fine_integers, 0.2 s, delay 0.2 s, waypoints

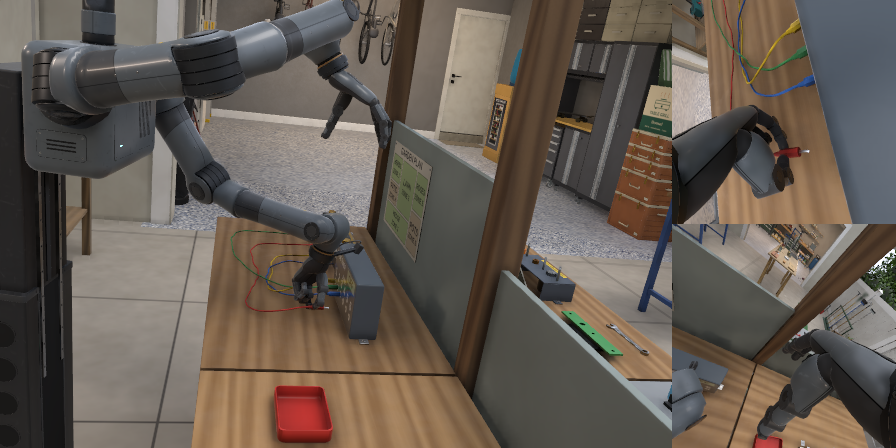R 586 22 511, 0 0 -100, 100 0 0, 96, tips 17 -13 122, 29 106 123, 6 107 125, -18 107 121. L 538 146 40, 15 -50 -86, 61 -63 47, 0, tips 17 -34 107, 25 -55 108, 6 -45 63, -14 -42 56. Base. Camera 592 -1207 705, -2 95 -30, 99 6 13
58562,2176,51060,22213,22212,-2,9600,1684,-1274,12192,2906,10597,12349,560,10701,12461,-1797,10680,12108,53845,14594,3960,24381,8972,-441,10,1700,-3351,10685,2470,-5522,10815,560,-4500,6346,-1353,-4247,5637,0,0,0

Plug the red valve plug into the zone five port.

58596,2144,50998,22210,22216,3,9600,1682,-1267,12195,2905,10594,12350,560,10697,12462,-1797,10676,12109,58016,15231,3960,24374,8875,-269,0,2040,-4675,10067,2375,-4359,10106,560,-4404,6469,-1342,-4251,5628,-19,0,11
